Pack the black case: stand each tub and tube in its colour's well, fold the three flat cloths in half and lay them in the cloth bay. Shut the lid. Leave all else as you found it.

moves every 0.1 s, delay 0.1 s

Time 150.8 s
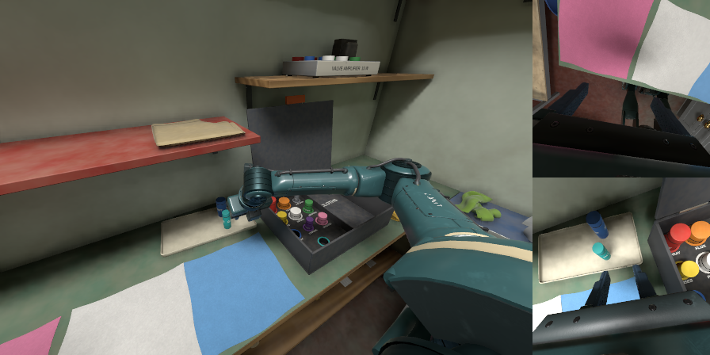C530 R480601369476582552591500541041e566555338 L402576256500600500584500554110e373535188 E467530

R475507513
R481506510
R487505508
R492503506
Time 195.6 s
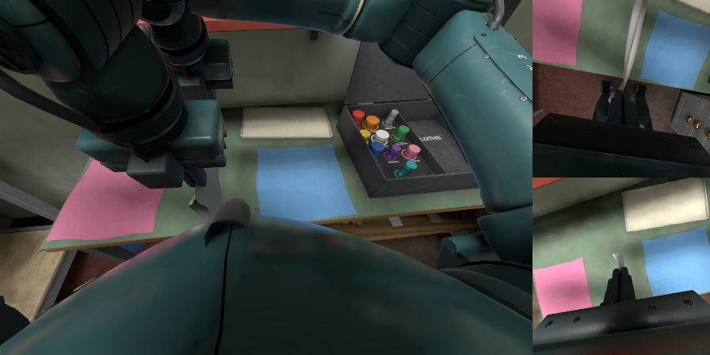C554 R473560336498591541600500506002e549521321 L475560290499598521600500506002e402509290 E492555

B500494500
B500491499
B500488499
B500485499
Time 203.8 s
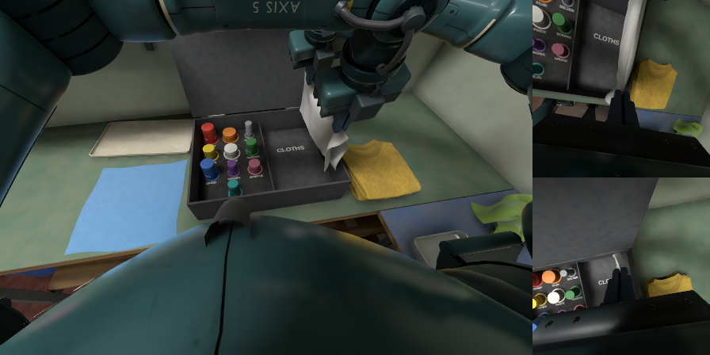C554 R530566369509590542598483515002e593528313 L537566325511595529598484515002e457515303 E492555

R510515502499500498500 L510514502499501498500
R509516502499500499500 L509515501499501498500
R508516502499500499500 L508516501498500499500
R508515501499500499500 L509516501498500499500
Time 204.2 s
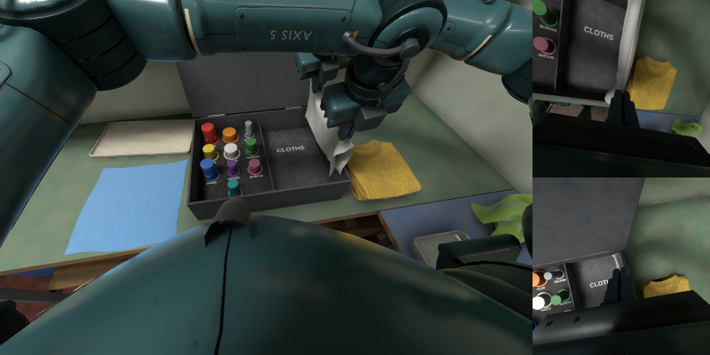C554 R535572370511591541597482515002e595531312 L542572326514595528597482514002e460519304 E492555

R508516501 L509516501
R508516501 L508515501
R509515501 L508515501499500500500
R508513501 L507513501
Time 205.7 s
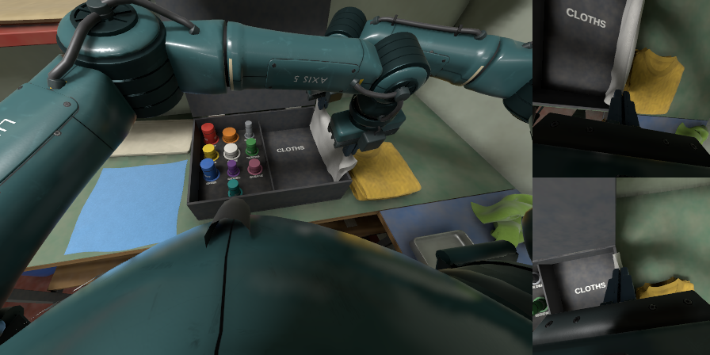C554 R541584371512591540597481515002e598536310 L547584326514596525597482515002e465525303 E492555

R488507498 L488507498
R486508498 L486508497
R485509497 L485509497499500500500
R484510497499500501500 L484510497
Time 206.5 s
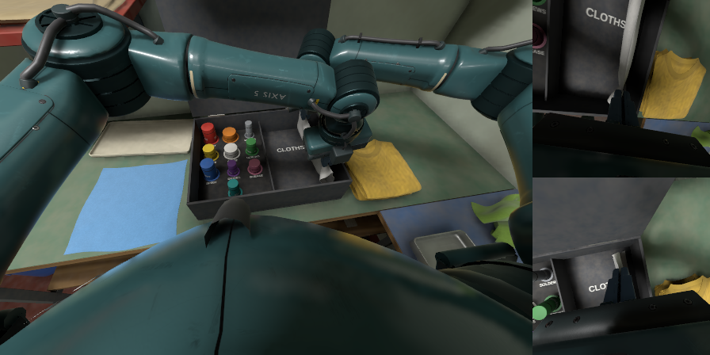C554 R528592369511592539597482515002e589539315 L534592324514596523597483514002e452528307 E492555

R483514497499500502500 L483513497498500502500
R484514498499500502500 L484514497498500502500
R486513498500500502500 L485514498498500502500
R487513498500500502500 L487513498498500502500
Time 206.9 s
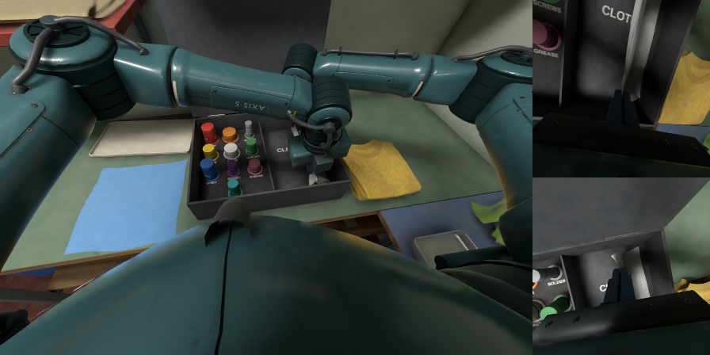C554 R521598368508592538598485515002e584542317 L527598323511597521598485515002e447530307 E492555

R487513498500500503500 L488513498498500502500
R487514498499500503500 L488513498498501502500
R488513498 L488513498499501502500
R488512498500500502500 L488513498499500502500
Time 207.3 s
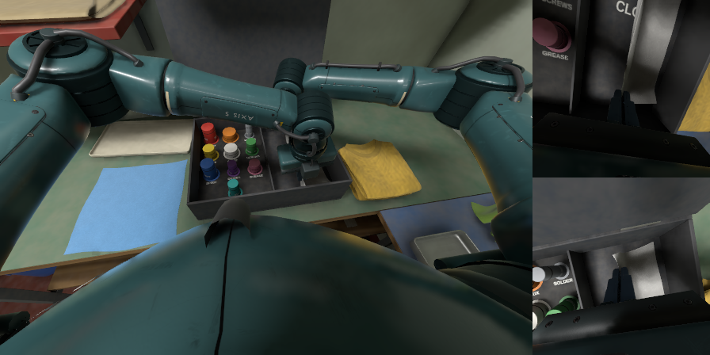C554 R515604367505593537598489515002e581546318 L522604322509598518598489514002e444533308 E492555

R489511498500500503500 L488511498499500502500
R489510498 L489510498499500502500
R489509498500500502500 L489509498499500502500
R490509498500500502500 L490508498500500502500
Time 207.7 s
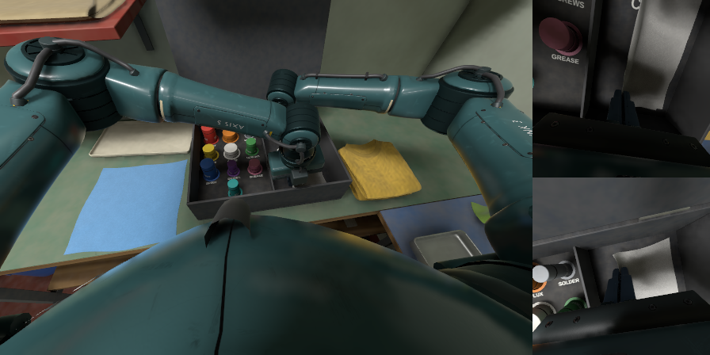C554 R510609366502593537599492515002e578549319 L516609321506598516599492514002e441535308 E492555

R491508499500500502500 L491508498500500502500
R492505499 L493506499
R495503499 L495503500
hold
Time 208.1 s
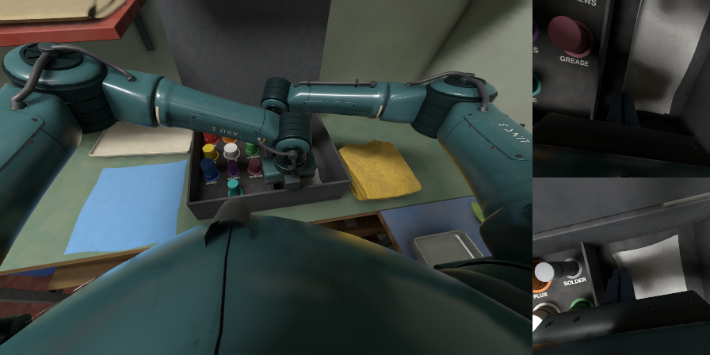C554 R506612366500593537599494515002e576550319 L513612321504599516599494515002e439535308 E492555

R500501500 L499501500500500501500
hold
hold
hold
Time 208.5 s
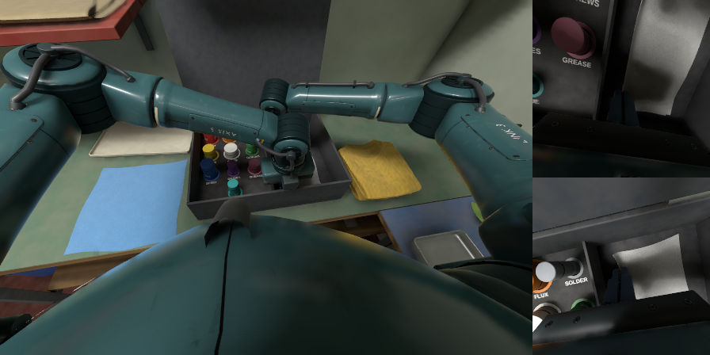C554 R506612366500593537599494515002e575551319 L512612321503599516599495514002e440535308 E492555

R500500500500500500520 L501500500500500500520
hold
hold
hold
hold
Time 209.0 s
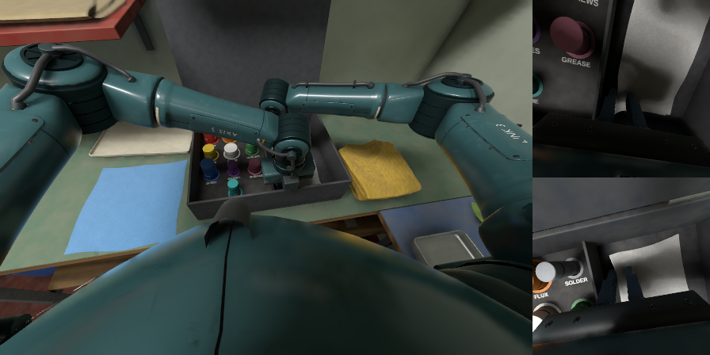C554 R506612366500593537599494515022e575551319 L513612321503599516599495514022e440535308 E492555

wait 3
R500499500 L500499500
R500498500499500501500 L500497500
R500495500 L499495500
R500492500500500501500 L499492499500500501500
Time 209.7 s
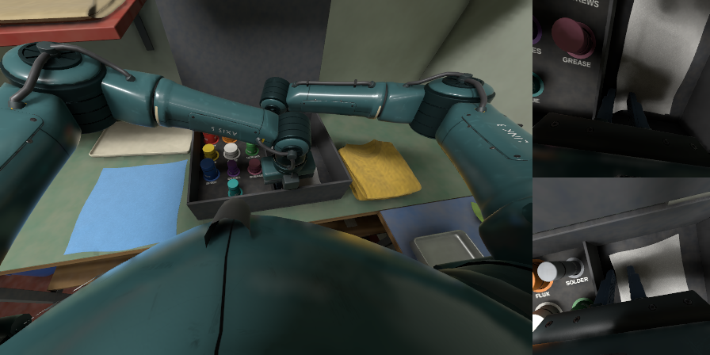C554 R506611366499593536599495515022e576550319 L512611321503599516599495515022e440535308 E492555

R500488500500500502500 L500488499500500502500
R500485500 L500485499499500502500
R500481499500500501500 L500482499499500502500
R498478499500500502500 L499478499500500502500
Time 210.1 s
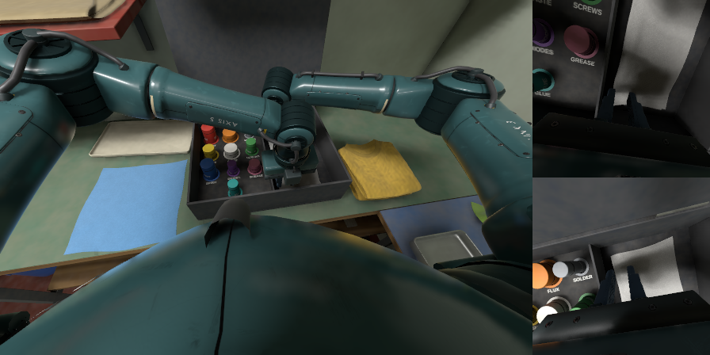C554 R506605365497593536599497515022e578548319 L512605320500599516599498515022e440531307 E492555

R498477499 L499477499
R498477498499500501507 L497477498500500501507
R495478497 L494479497
R491480495499500501513 L491480495500500501512
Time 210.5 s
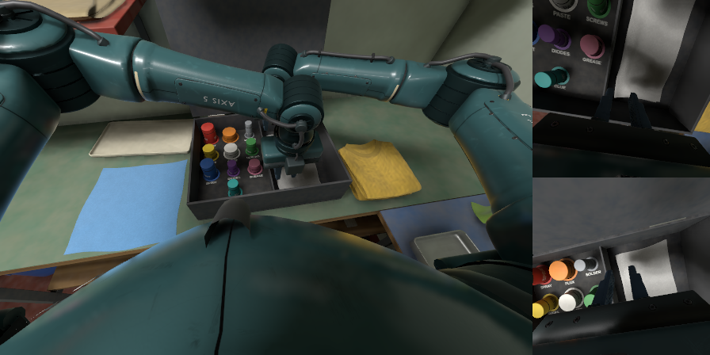C554 R504594364495593535599499515029e578543319 L511594319499599516599499514029e438525307 E492555

R485483493 L486483492
R481485491499500500507e486489504 L481485491500500501507
R478488490 L477489490
R475492488 L475491488499500500500
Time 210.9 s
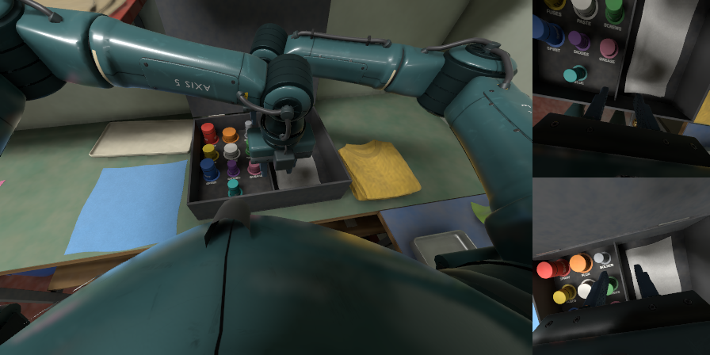C554 R497588361495594534599500515045e572540321 L503588315498599516599500514045e431521305 E492555

R472495488499501500500 L472495487
R470498487498501500500 L469498487499500500500
R469500486498500500500 L468500486
R469500486498500499500 L468500486498501501500
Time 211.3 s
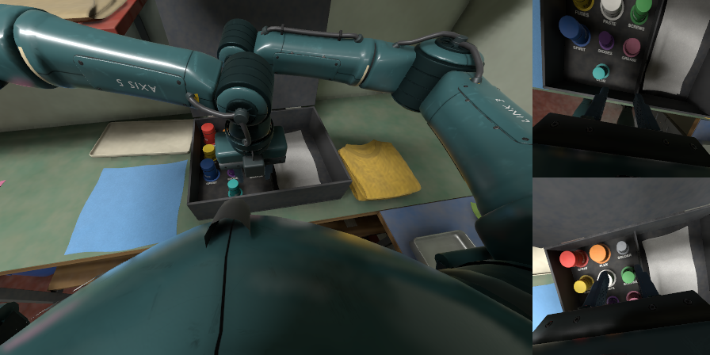C554 R484587355495595532599500514045e560539323 L490587309498599515599500514045e417520301 E492555

R469500486 L468500486e469497486
R469500486499501500500 L468500486e467497484
R472500487 L471500487499500500500e471499484
R476500489499500500500 L476500490
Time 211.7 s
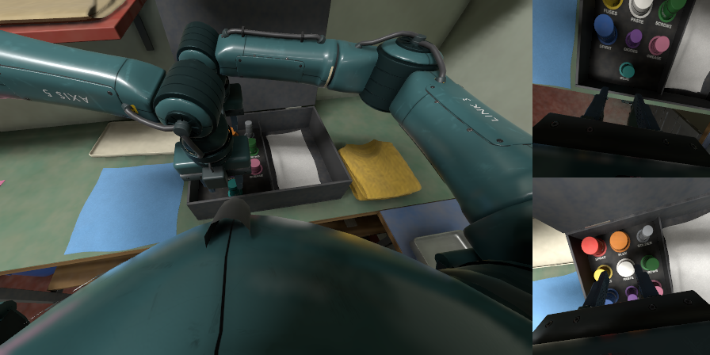C554 R470587349496595530599500513045e547539322 L476587304498599513599500513045e404519295 E492555

R484500492499500500500 L483500493499500500500
R490500495 L489500495
R495500498 L495500498
hold
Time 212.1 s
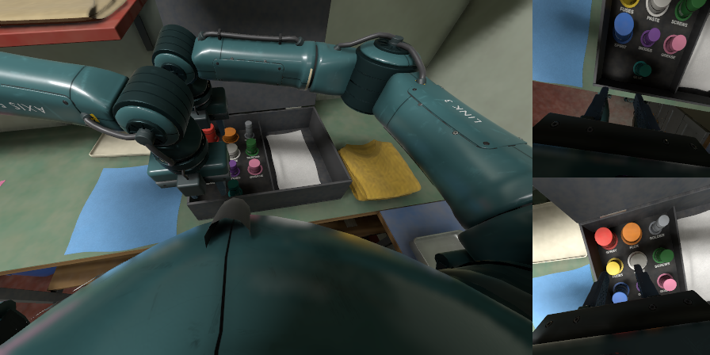C554 R465587347496596529599500513045e542539321 L471587301499599512599500513045e398519291 E492555

hold
L500500500
hold
B500502500
B500507500
B499512500
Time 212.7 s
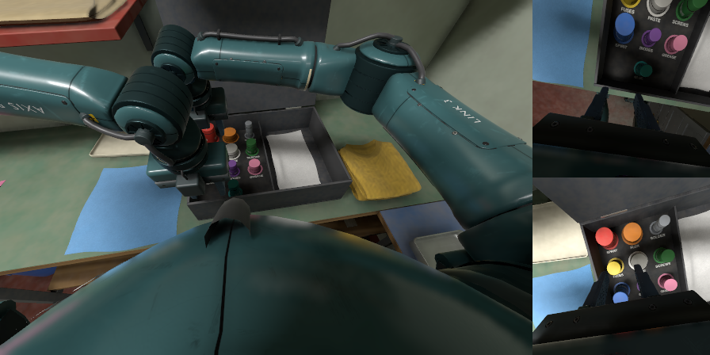C554 R465587347496596529599500513045e541539321 L471587301498599512599500513045e397519291 E492555

B499517500
B499522500
B499526500
B499529500
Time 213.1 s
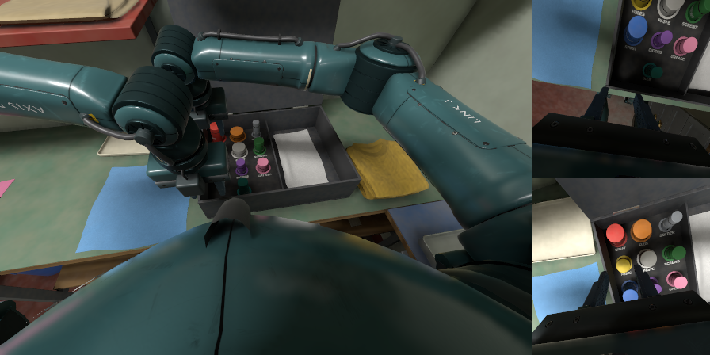C554 R465587347496596529599500513045e540539321 L471587301498599512599500513045e396519291 E492555

B499531500
B499534500
B499536500
B499536500
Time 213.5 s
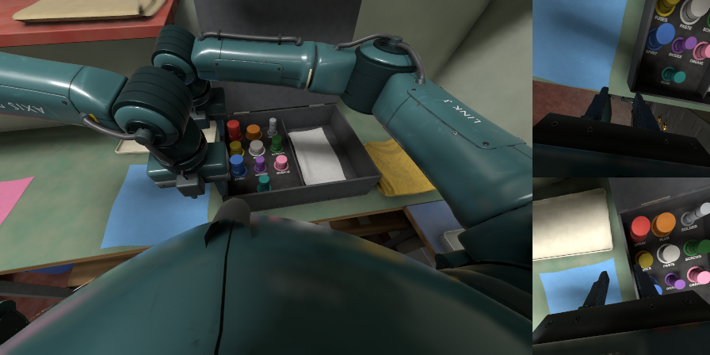C554 R465587347496596529599500513045e539539321 L471587301498599512599500513045e396519291 E492555

B499536501
B499535501
B498534500
B498532500
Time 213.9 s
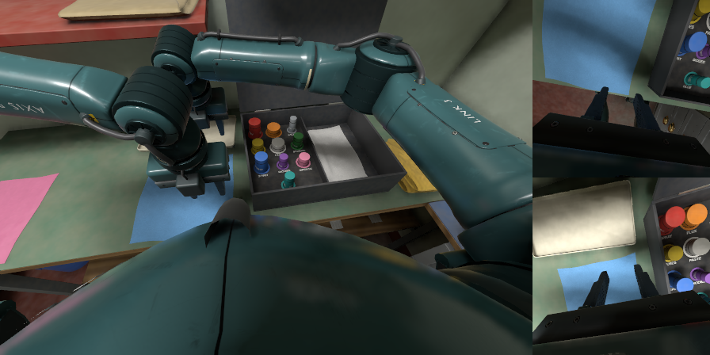C554 R465587347496596529599500513045e540539321 L471587301498599512599500513045e396519291 E492555

B499529500
B500526500
B499522500
B499517500
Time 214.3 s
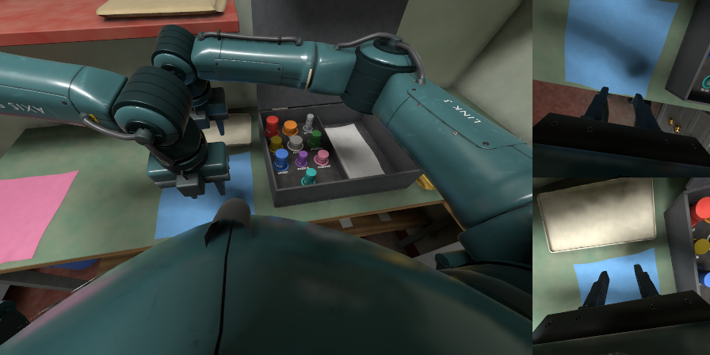C555 R465587347496596529599500513045e541539321 L471587301498599512599500513045e397519291 E492555

B499513500
B500508500
hold
hold
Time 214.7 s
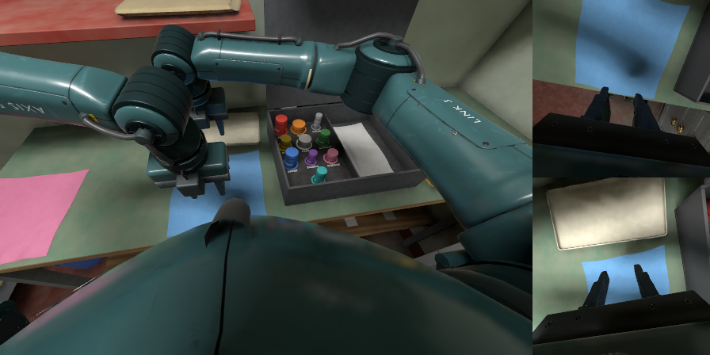C554 R465587347496596529599500513045e542539321 L471587301498599512599500513045e398519291 E492555

hold
hold
hold
R500504500 L500504500
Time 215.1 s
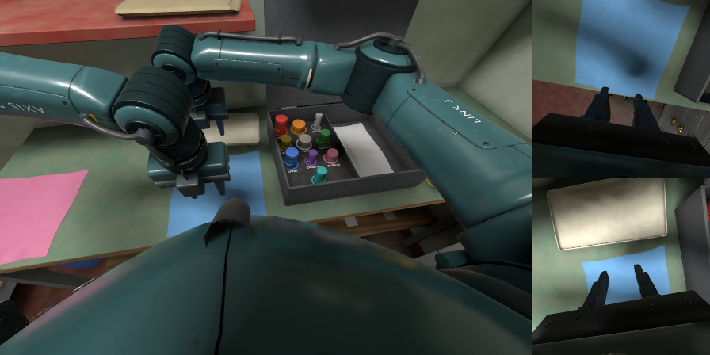C554 R465587347496596529599500513045e542539321 L471587301498599512599500513045e398519291 E492555

R500510499499500500500 L500510499499500500500
R500518498497501500500 L499518498
R500523497497501499500 L499525497498501499500
R500527496497501499500 L499528497498501499500
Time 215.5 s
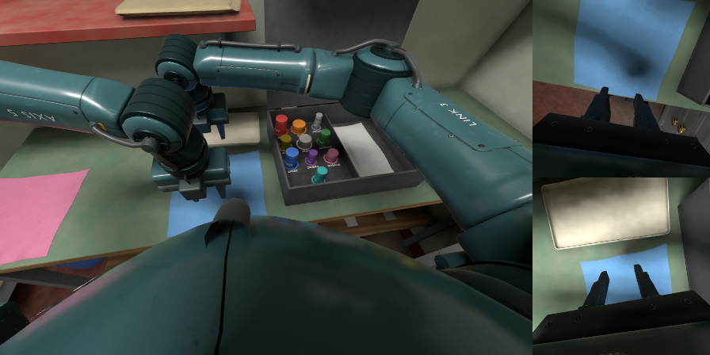C554 R465592346497596527599500512045e541543321 L471592301498599511599500513045e398524292 E492555

R500528496496501500500 L499529497498501500500
R500528497496500500500 L500529497498501500500
R500526498497500499500 L499527498
R500524498 L499524499499500499500
